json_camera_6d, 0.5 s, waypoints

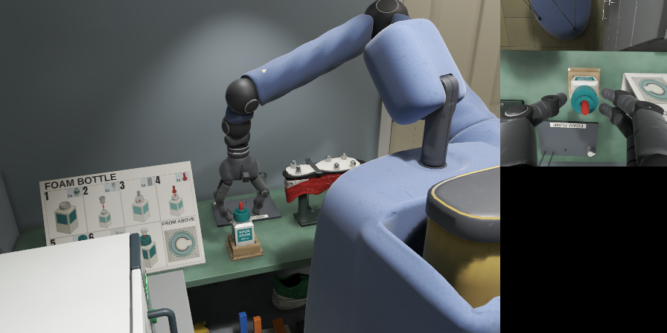R -24 128 1288, 5 91 41, -98 12 -16, 58, tips 0 -41 176, 15 39 178, -15 39 178. Base. Camera 780, -5 -91 -41
{"arm": {"position": [-0.024, 0.128, 1.288], "rotation": [0.197, 0.396, -0.897, -0.979, 0.125, -0.160], "gripper": 0.058, "thumb": [0.000, -0.041, 0.176], "index": [0.015, 0.039, 0.178], "middle": [-0.015, 0.039, 0.178]}, "base": [0.000, 0.000, 0.000]}

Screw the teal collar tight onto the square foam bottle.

{"arm": {"position": [-0.024, 0.128, 1.288], "rotation": [0.899, 0.140, -0.415, -0.435, 0.388, -0.812], "gripper": 0.058, "thumb": [0.000, -0.041, 0.176], "index": [0.015, 0.039, 0.178], "middle": [-0.015, 0.039, 0.178]}, "base": [0.000, 0.000, 0.000]}
